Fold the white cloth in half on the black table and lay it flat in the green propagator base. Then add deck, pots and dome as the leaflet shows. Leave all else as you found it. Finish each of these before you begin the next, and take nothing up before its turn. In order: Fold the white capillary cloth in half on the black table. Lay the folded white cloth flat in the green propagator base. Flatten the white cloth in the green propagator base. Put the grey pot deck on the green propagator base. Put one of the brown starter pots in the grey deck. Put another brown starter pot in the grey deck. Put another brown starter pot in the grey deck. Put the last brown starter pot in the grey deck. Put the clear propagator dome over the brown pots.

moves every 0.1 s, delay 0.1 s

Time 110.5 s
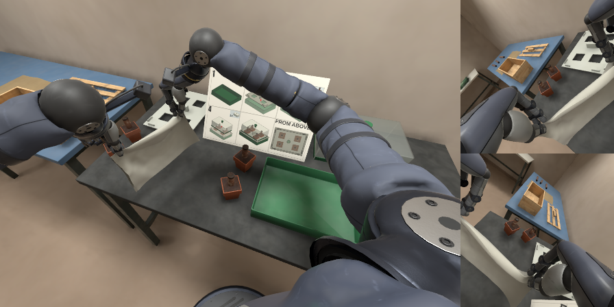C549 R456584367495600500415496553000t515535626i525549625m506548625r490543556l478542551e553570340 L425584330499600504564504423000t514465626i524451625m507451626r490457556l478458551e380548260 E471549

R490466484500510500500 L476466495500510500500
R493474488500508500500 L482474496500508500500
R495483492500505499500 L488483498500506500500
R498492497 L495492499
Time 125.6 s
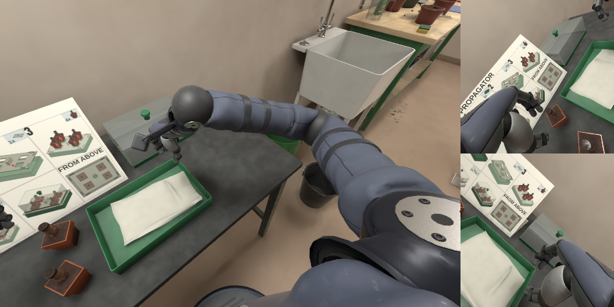C549 R455597335496600501424497564038t515520624i524573625m506573625r490540566l479539559e550577338 L387591278500600501524501403034t515478624i524428626m506429625r490459566l479461560e366550177 E471549

hold
L500500501
hold
hold
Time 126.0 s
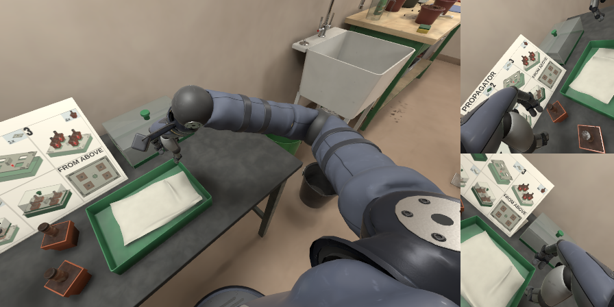C549 R455597335496600501424497564038t515520624i524573625m506573625r490540566l479539559e550577338 L386589275500600500523500403034t515478624i524428626m506429625r490459566l479461560e368549174 E471549

hold
B498500503
B494500512
B488500525
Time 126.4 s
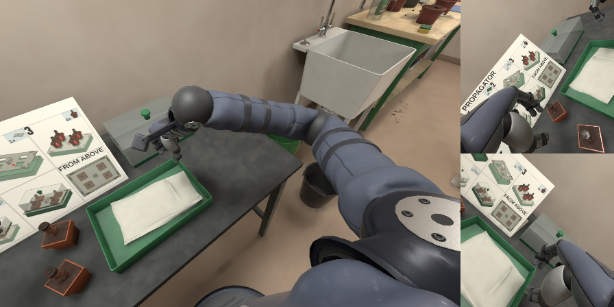C549 R455597335496600501424497564038t515520624i524573625m506573625r490540566l479539559e550577337 L386589275500600500523500403034t515478624i524428626m506429625r490459566l479461560e367549175 E471549

R500499497 L500499497 B482499539
R499498497 L500499496 B476499551
R499499497 B471498559
L501499498 B468498565
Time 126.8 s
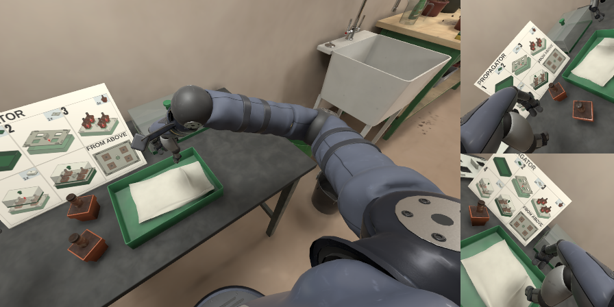C549 R455597335496600501424497564038t515520624i524573625m506573625r490540566l479539559e552577338 L386589275500600500523500403034t515478624i524428626m506429625r490459566l479461560e366549178 E471549

L501499498 B466498570
B465498572
R500499500 B465498572
B466498569
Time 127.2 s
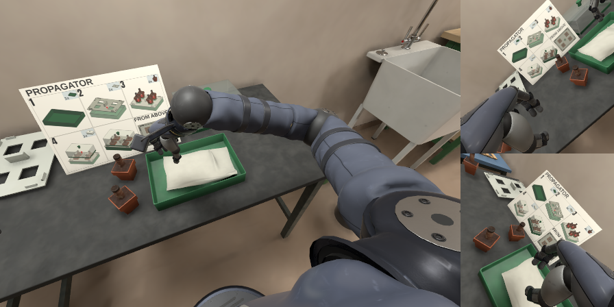C549 R455597335496600501424497564038t515520624i524573625m506573625r490540566l479539559e552577338 L385589274500600500523500403034t515478624i524428626m506429625r490459566l479461560e366549179 E471549

B469498564
B473498556
B478499545
R501501502 B483499532
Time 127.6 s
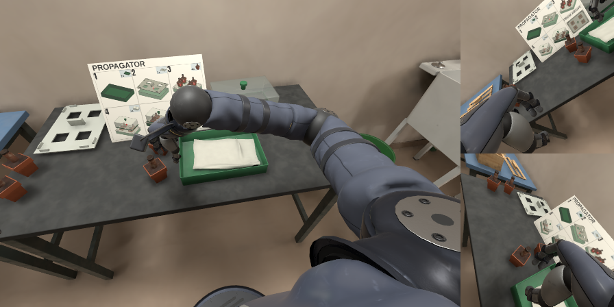C548 R455597335496600501424497564038t515520624i524573625m506573625r490540566l479539559e551577339 L385589275500600500523500403034t515478624i524428626m506429625r490459566l479461560e367549178 E471549

L500501503 B489499520
R501501502 L501501503 B496500509
R501501502 B503500507
L500500503 B509500515
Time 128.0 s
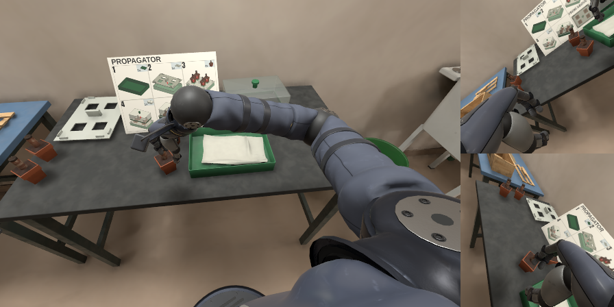C548 R455597335496600501424496564038t515520624i524573625m506573625r490540566l479539559e550577338 L386589275500600500523500403034t515478624i524428626m506429625r490459566l479461560e368549174 E471549

B514500528
R498500500 L498501500 B520500539
R498500499 B525501549
L498501500 B529501558
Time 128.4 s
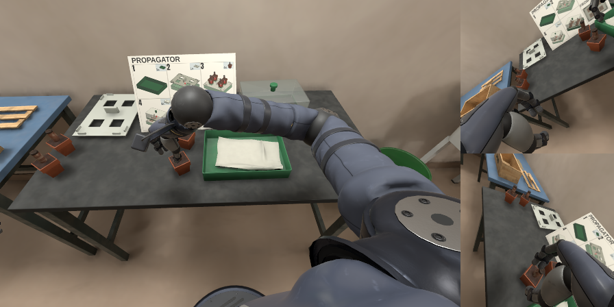C549 R455597335496600501424496564038t515520624i524573625m506573625r490540566l479539559e552577336 L385589275500600500523500403034t515478624i524428626m506429625r490459566l479461560e367549176 E471549

L499500500 B533502564
R499500500 B536502570
L499500499 B539502574
B540503577
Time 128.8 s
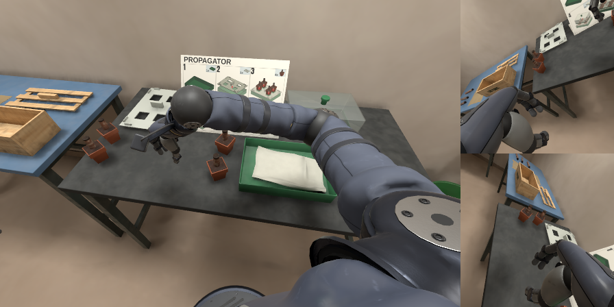C549 R455597335496600501424497564038t515520624i524573625m506573625r490540566l479539559e554577335 L385589275500600500523500403034t515478624i524428626m506429625r490459566l479461560e367549175 E471549

B540503579
B540503577
B539503574
B537503571
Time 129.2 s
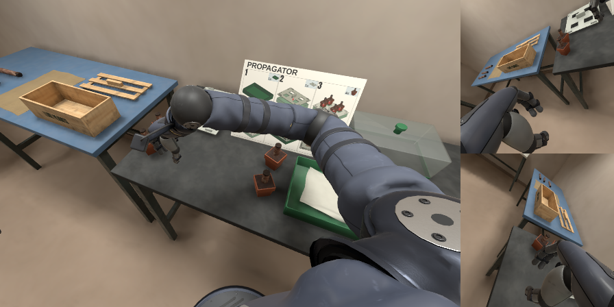C549 R455597335496600501424497564038t515520624i524573625m506573625r490540566l479539559e554577334 L385589274500600500523500403034t515478624i524428626m506429625r490459566l479461560e368549175 E471549

B535502565
B531502558
L501500500 B526502551
B521501541
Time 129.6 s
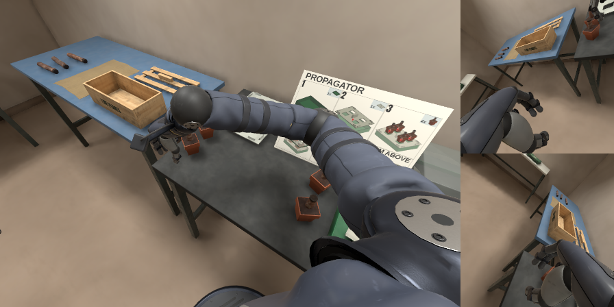C549 R455597335497600501424497564038t515520624i524573625m506573625r490540566l479539559e553577335 L385589274500600500523500403034t515478624i524428626m506429625r490459566l479461560e368549175 E471549

B516501529
L502499500 B511501519
R502499500 B505501508
R503500500 L501499501
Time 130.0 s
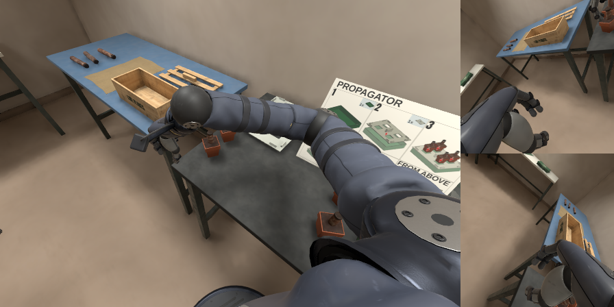C549 R455597335497600501424497564038t515520624i524573625m506573625r490540566l479539559e550577338 L386590275500600500523500403034t515478624i524428626m506429625r490459566l479461560e368549174 E471549

hold
R501499499 L501499499
hold
hold
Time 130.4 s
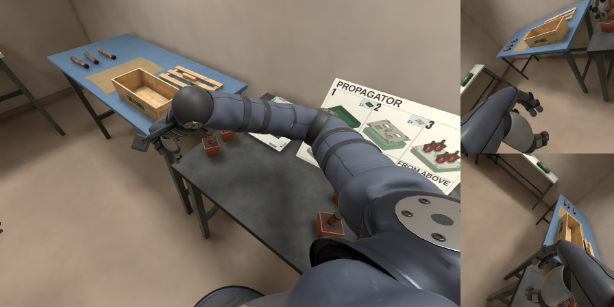C549 R455597335496600501424497564038t515520624i524573625m506573625r490540566l479539559e550577338 L386589275500600500523500403034t515478624i524428626m506429625r490459566l479461560e367549174 E471549

hold
hold
B500500500 E499500
E486498
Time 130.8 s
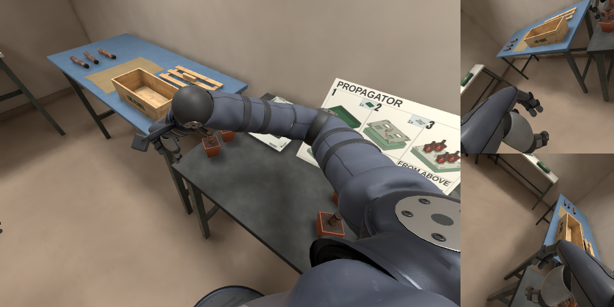C549 R455597335496600501424497564038t515520624i524573625m506573625r490540566l479539559e550577338 L386589275500600500523500403034t515478624i524428626m506429625r490459566l479461560e368549174 E471549

E459494
E426489
E398485
E382482
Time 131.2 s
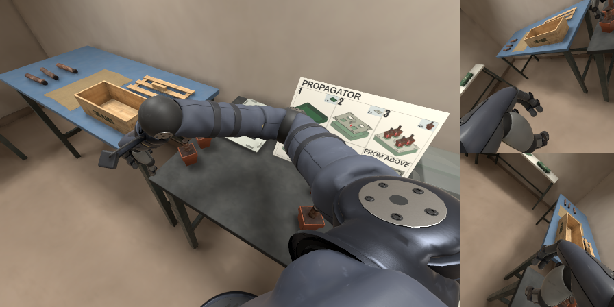C547 R435597324496600500412497548038t515520624i524573625m506573625r490540566l479539559e527577346 L379590251500600500543500409034t515478624i524428626m506429625r490459566l479461560e381550149 E460547

E384482
E402485
E435490
hold
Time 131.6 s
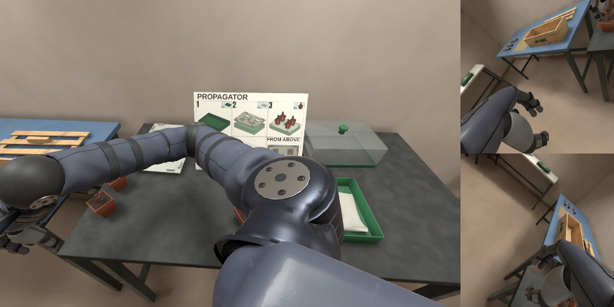C543 R397599284497600498400497502038t515520624i524573625m506573625r490540566l479539559e469579346 L381592194500600500580500439034t515478624i524428626m506429625r490459566l479461560e431551104 E432543

hold
hold
hold
hold
hold
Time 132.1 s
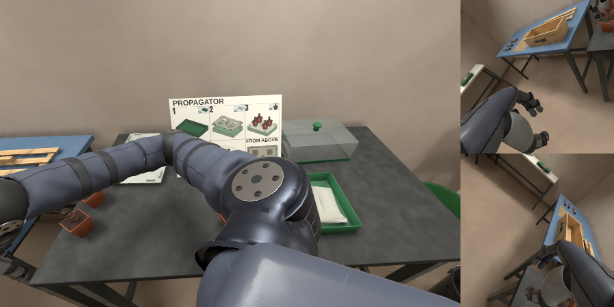C542 R393599276497600498400497494038t515520624i524573625m506573625r490540566l479539559e460579344 L384592185500600500584500446034t515478624i524428626m506429625r490459566l479461560e441552100 E428542

R501502510500504500500
R502504522500508500500
R502506535500512500500
R503507545500516500500
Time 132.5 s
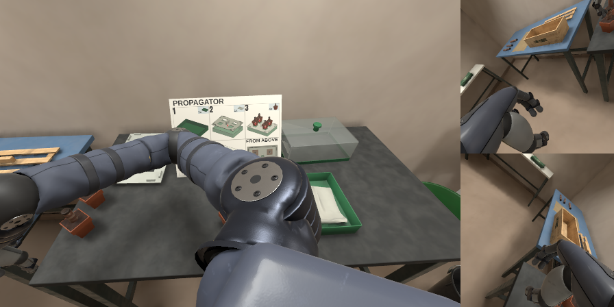C542 R394601283497600498400497502038t515520624i524573625m506573625r490540566l479539559e463580346 L384592185500600500584500446034t515478624i524428626m506429625r490459566l479461560e441552100 E428542

R503508549500517499500
R503509549500518499500
R503509550501518500500
R503509550501518500500e524494513
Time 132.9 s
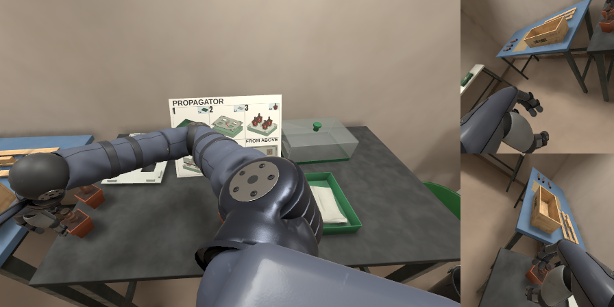C542 R395604305497600499404498529038t515520624i524573625m506573625r490540566l479539559e474580352 L384592185500600500584500446034t515478624i524428626m506429625r490459566l479461560e441552100 E428542

R503509549500518499500
R503508549500518499500
R503508549500518500500
R503509549501517500500
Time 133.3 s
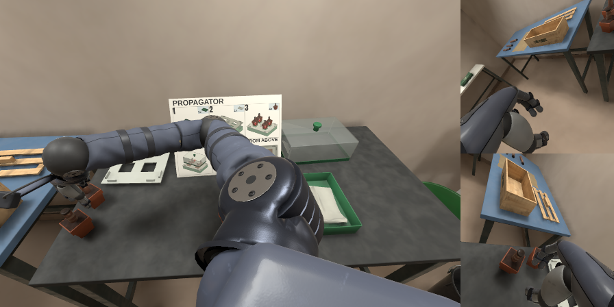C542 R396608327498600500416498554038t515520624i524573625m506573625r490540566l479539559e484578357 L384592185500600500584500446034t515478624i524428626m506429625r490459566l479461560e441552100 E428542

R503509549501517499500
R503508550500518500500
R503509550500518500500
R503509550500518499500e505497502
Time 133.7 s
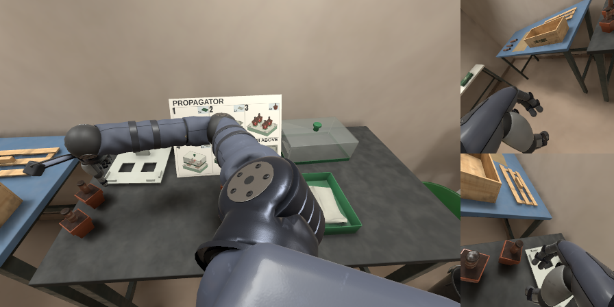C542 R398612349498600500434499575038t515520624i524573625m506573625r490540566l479539559e490577359 L384592185500600500584500446034t515478624i524428626m506429625r490459566l479461560e441552100 E428542

R503508549500518500500e502495502
R503508549501518500500
R503509549501517500500
R502509549500517500500
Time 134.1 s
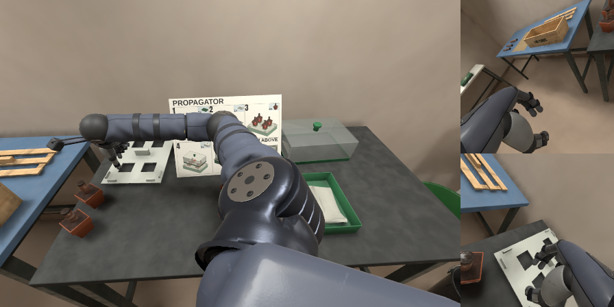C542 R399616372499600500457500590038t515520624i524573625m506573625r490540566l479539559e491576360 L384592185500600500584500446034t515478624i524428626m506429625r490459566l479461560e441552100 E428542

R503509549500518500500
R503509549500518500500
R502510549501518499500
R502512546501517499500
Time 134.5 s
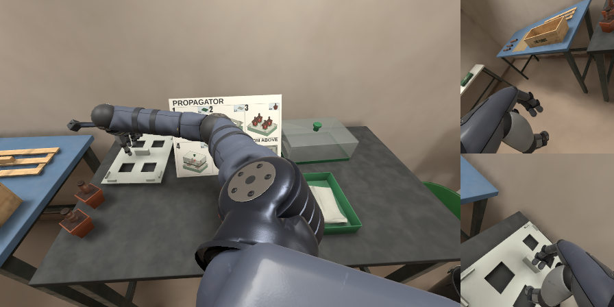C542 R401620394500600499483501599038t515520624i524573625m506573625r490540566l479539559e487577358 L384592185500600500584500446034t515478624i524428626m506429625r490459566l479461560e441552100 E428542

R501516532501512500500
R500517517501506501500
R500511506
R501503501
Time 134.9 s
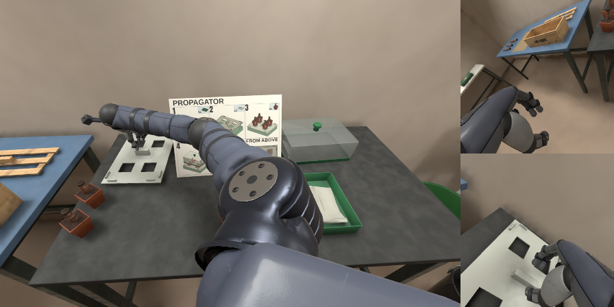C542 R401627406500600500498500600038t515520624i524573625m506573625r490540566l479539559e480578355 L384592185500600500584500446034t515478624i524428626m506429625r490459566l479461560e441552099 E428542

R500499500500500500500
hold
hold
R500508500e500499500
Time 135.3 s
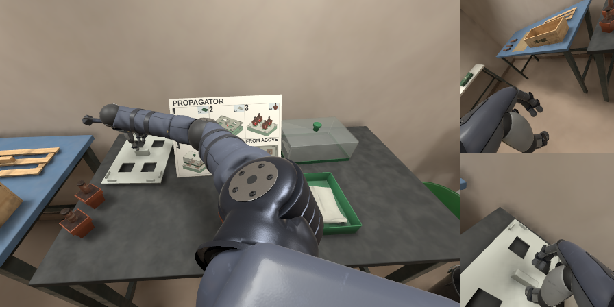C542 R401627406500600500498500600038t515520624i524573625m506573625r490540566l479539559e479578355 L384592185500600500584500446034t515478624i524428626m506429625r490459566l479461560e441552100 E428542

R500516500t500503500i500498500m500498500
R501518500t501506499i500497499m500497499r500500499
R500518500t500503500i500497500m500497500r500501500
R500516500t500504500i500496500m500495500
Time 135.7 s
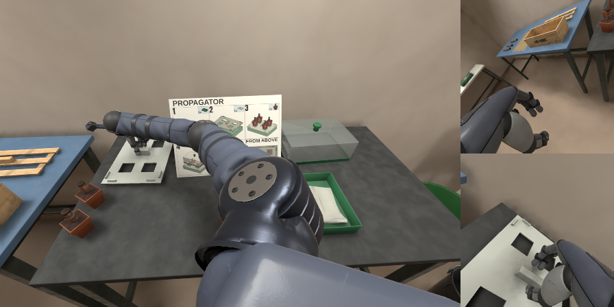C542 R401634406500600500498500600032t515524624i524571625m506571625r490540566l479539559e479580355 L384592185500600500584500446034t515478624i524428626m506429625r490459566l479461560e441552100 E428542

R500514499
R500508500t500503500i500495500m500495500
R500502500t500503500i500495500m500495500r500499500
Rt500503500m500495500
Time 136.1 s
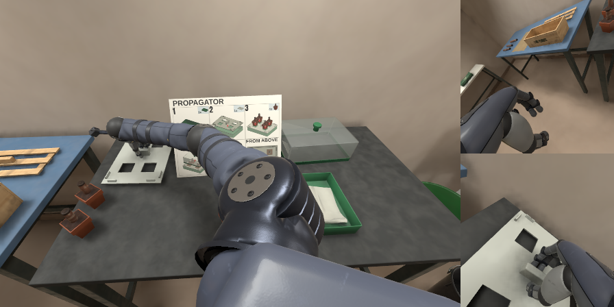C542 R401639406500600500498500600024t515527624i524566625m506566625r490541566l479539559e478582353 L384592185500600500584500446034t515478624i524428626m506429625r490459566l479461560e441552100 E428542

Rt500503500i500495500m500495500
Rt500503500i500495500m500495500
Rt500503500i500495500m500495500
Rt500504500i500495500m500495500
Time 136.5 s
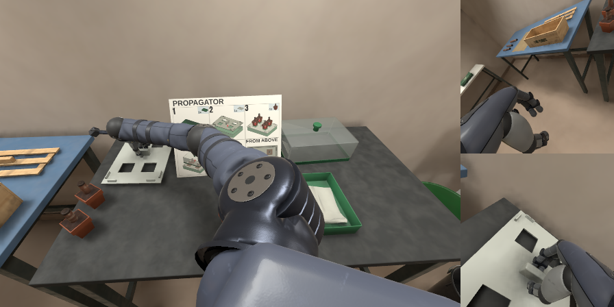C542 R401639406500600500498500600015t515530624i524560625m506560625r490540566l479539559e478582353 L384592185500600500584500446034t515478624i524428626m506429625r490459566l479461560e441552100 E428542

Rt500504500i499500500m500501500
Rt500504500m500501499
Rt500505499i499496499m500495498
Rt501512496i499490497m499490496r500500498l500500498
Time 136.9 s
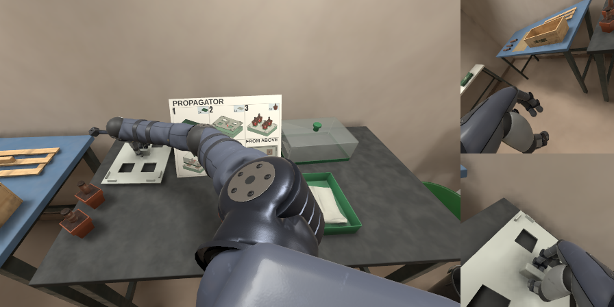C542 R401639406500600500498500600012t515533624i523560626m506560625r490540566l479539559e478582353 L384592185500600500584500446034t515478624i524428626m506429625r490459566l479461560e441552100 E428542

Rt502519492i498486495m499486494r500500497
Rt502520492r500500497l501500497
Rt502521492r500500497
Rr500500497l501501498
Rm499488495r500500497l500500498
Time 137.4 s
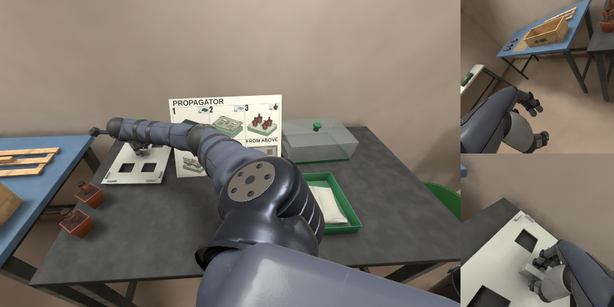C542 R401639406500600500498500600009t515534624i523557625m506557625r490540563l479539556e478582353 L384592185500600500584500446034t515478624i524428626m506429625r490459566l479461560e441552099 E428542

R500498500r500500497l500500498
R501487498500499500500
R501473496500497500500m500489495r500501497l500501498
R502459490500491500500
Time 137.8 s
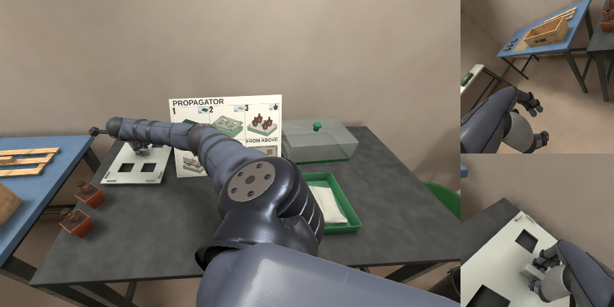C542 R401637406500600500497500600009t515533624i523557625m505557625r490540559l479540554e479581354 L384592185500600500584500446034t515478624i524428626m506429625r490459566l479461560e441552099 E428542

R503450484500485500500
R504449481500482500500r499501499l500501498
R503450480500482500500e521479512
R503452480500482500500
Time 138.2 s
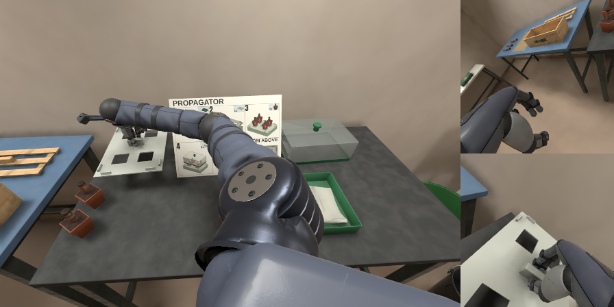C542 R402615399500600500474500597009t515533624i523557625m506557625r490541557l478541552e490573360 L384592185500600500584500446034t515478624i524428626m506429625r490459566l479461560e441552099 E428542

R503452480499481500500t501522492r500501499
R503452479499481500500
R504452480500481500500
R504456480500481500500
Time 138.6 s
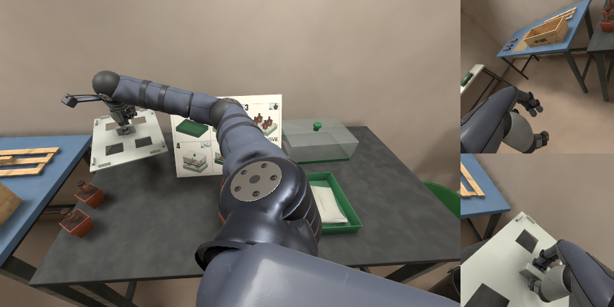C542 R404596391500600500451500587009t515534624i523557625m506557626r490542556l478542551e495567362 L384592185500600500584500446034t515478624i524428626m506429625r490459566l479461560e441552099 E428542

R503460480499482500500
R503466479499482500500
R503473479500482500500
R503481480500482500500
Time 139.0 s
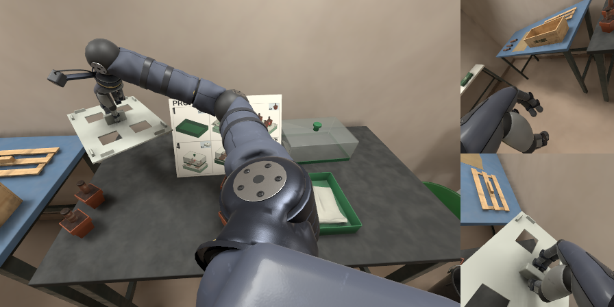C542 R405579382500600500429500570009t515534624i523557625m506557626r490542556l478542551e497562364 L384592185500600500584500446034t515478624i524428626m506429625r490459566l479461560e441552099 E428542

R503488480499481500500
R504494480499481500500
R504498480500482500500
R503498480500482500500
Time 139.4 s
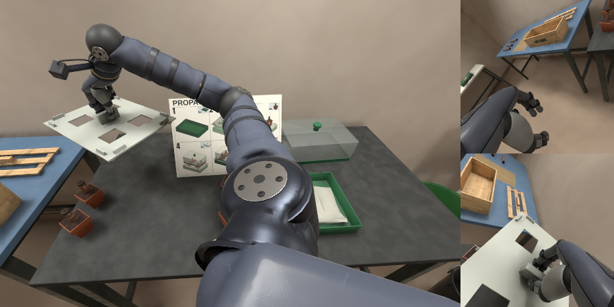C542 R407573373500600500412500547009t515534624i523557625m506557626r490542556l478542551e500561364 L384592185500600500584500446034t515478624i524428626m506429625r490459566l479461560e441552099 E428542

R503499480499482500500
R504499480499482500500
R504499480500482500500e506496501
R503499480500482500500e502498500
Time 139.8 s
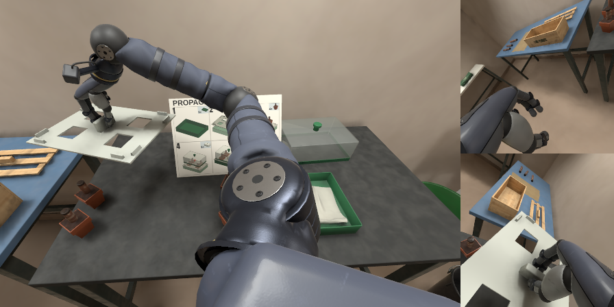C542 R408573364500600500402500521009t515534624i523557625m506557626r490542556l478542551e503561364 L384592185500600500584500446034t515478624i524428626m506429625r490459566l479461560e441552099 E428542

R503498479499481500500e500500500
R503500479499481500500e500501500
R504500480500482500500
R504500480500482500500
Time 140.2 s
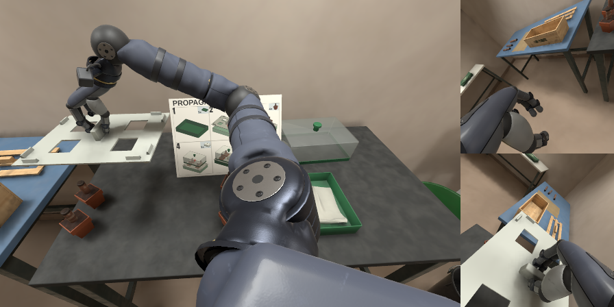C542 R409573355500600500400500492009t515534624i523557625m506557626r490542556l478542551e504561365 L384592185500600500584500446034t515478624i524428626m506429625r490459566l479461560e441552099 E428542

R503500480500482500500
R503501479500482500500
R503502479499482500500
R504503480499482499500
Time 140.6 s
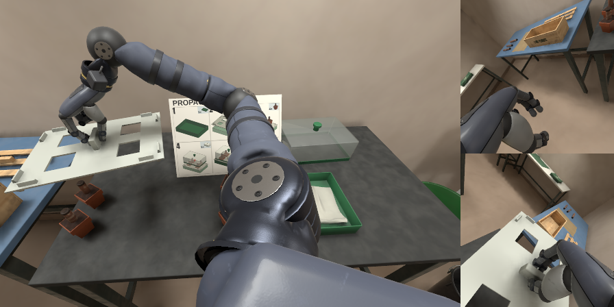C542 R411574345500600500407500464009t515534624i523557625m506557626r490542556l478542551e502562364 L384592185500600500584500446034t515478624i524428626m506429625r490459566l479461560e441552099 E428542

R504504480500482499500
R503504480500481500500t501522492i499490497r500501499
R503504480500481500500
R503504480500482500500
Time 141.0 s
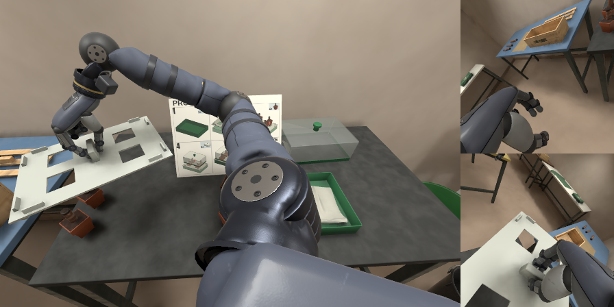C542 R412576336500600500421501439009t515534624i523557625m506557626r490542556l478542551e498564364 L384592185500600500584500446034t515478624i524428626m506429625r490459566l479461560e441552099 E428542

R504504480500482500500
R504503480499482500500
R503503480500483500500
R502503483500485500500
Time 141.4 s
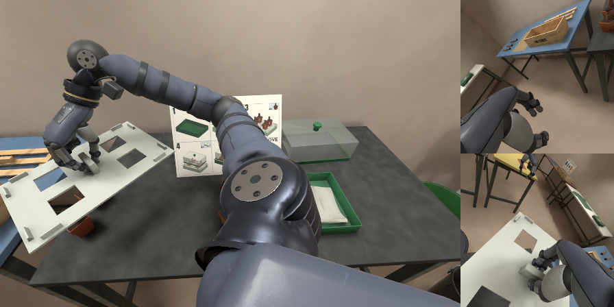C542 R414578328500600500441500419009t515534624i524557626m506557626r490543556l478542551e493567362 L384592185500600500584500446034t515478624i524428626m506429625r490459566l479461560e441552099 E428542

R502502488500489500500
R502501494500494499500
hold
hold
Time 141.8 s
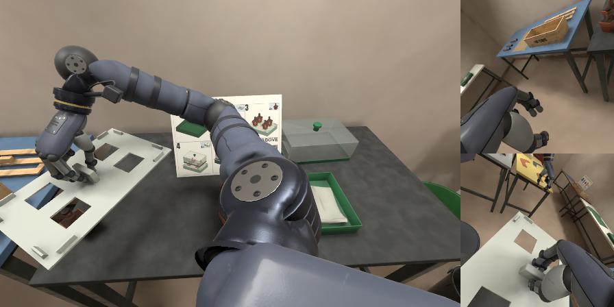C542 R415580322500600501456501410009t515534624i524557626m506557626r490543556l478542551e489568361 L384592185500600500584500446034t515478624i524428626m506429625r490459566l479461560e441552100 E428542

hold
hold
B500500495
B499500487
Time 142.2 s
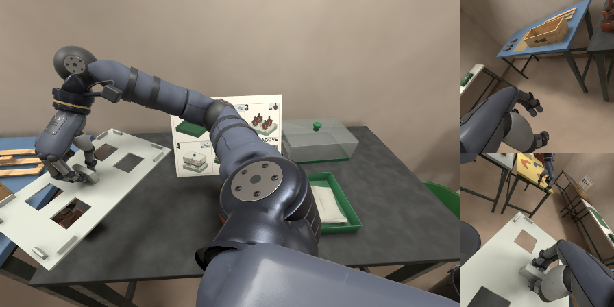C542 R415580322501600500456501410009t515534624i524557626m506557626r490543556l478542551e489568361 L384592185500600500584500446034t515478624i524428626m506429625r490459566l479461560e441552100 E428542

B498500477
B497500468
L501499501 B497500459
R501499501 B496500452
